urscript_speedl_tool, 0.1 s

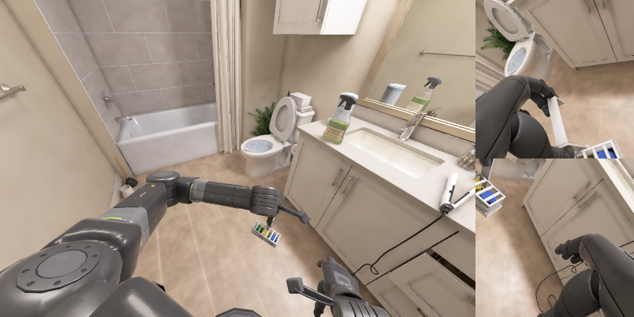R 225 548 123, 0 100 0, 47 0 88, 96, tips 15 -12 123, 21 106 124, 4 106 125, -13 107 122, -28 104 102. L 130 534 338, 1 100 0, -47 0 -88, 57, tips 15 -10 124, 24 -90 125, 6 -73 123, -10 -43 57, -22 -41 52. Base. Head 28 38. Camera 1457, 0 62 78, 100 0 0

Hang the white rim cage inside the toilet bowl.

speedl(in_tool([0.003, 0.003, 0.001, 0.00, 0.00, 0.00]), a=5) # right
rq_move(0) # right
set_thumb([0.000, 0.000, 0.000]) # right
set_index([0.000, 0.000, 0.000]) # right
set_middle([0.000, 0.000, 0.000]) # right
set_ring([0.000, 0.000, 0.000]) # right
set_little([0.000, 0.000, 0.000]) # right
speedl(in_tool([0.000, 0.000, 0.000, 0.00, 0.00, 0.00]), a=5) # left
rq_move(142) # left
set_thumb([0.000, 0.058, 0.000]) # left
set_index([0.006, -0.022, -0.001]) # left
set_middle([0.000, -0.024, 0.005]) # left
set_ring([0.000, 0.000, 0.000]) # left
set_little([0.000, 0.000, 0.000]) # left
set_base([0.003, -0.003, 0.04])
set_head([0.00, 0.00])
